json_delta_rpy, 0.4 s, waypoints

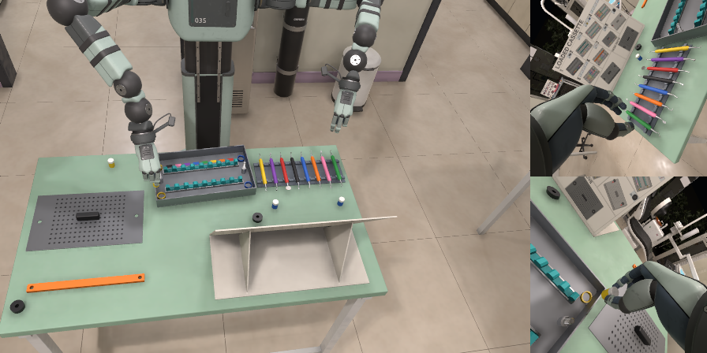R 557 -184 93, 0 0 -100, 99 16 0, 5, tips 13 27 104, 13 53 105, 6 37 55, -8 36 48. L 416 367 151, 1 2 -100, -94 34 0, 23, tips 12 -22 105, 20 -57 105, 5 -57 105, -8 -34 55. Base. Camera 1339 -84 1048, -62 17 -77, 14 98 11

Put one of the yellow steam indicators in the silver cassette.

{"right": {"position": {"x": -4.1, "y": 12.0, "z": -32.7}, "rotation": {"roll": 0.3, "pitch": 0.0, "yaw": 2.3}, "grip": 0.00, "thumb": {"thumb_x": 0.6, "thumb_y": 7.6, "thumb_z": -2.2}, "index": {"index_x": 0.9, "index_y": -7.2, "index_z": -2.2}, "middle": {"middle_x": -0.1, "middle_y": 0.0, "middle_z": -0.1}, "ring": {"ring_x": 0.0, "ring_y": 0.0, "ring_z": -0.1}}, "left": {"position": {"x": 0.5, "y": -0.2, "z": -0.2}, "rotation": {"roll": 0.1, "pitch": 0.0, "yaw": 0.0}, "thumb": {"thumb_x": 0.1, "thumb_y": 0.2, "thumb_z": 0.0}, "index": {"index_x": 0.0, "index_y": -0.3, "index_z": 0.0}, "middle": {"middle_x": 0.0, "middle_y": -0.1, "middle_z": 0.0}, "ring": {"ring_x": 0.0, "ring_y": 0.0, "ring_z": 0.1}}}
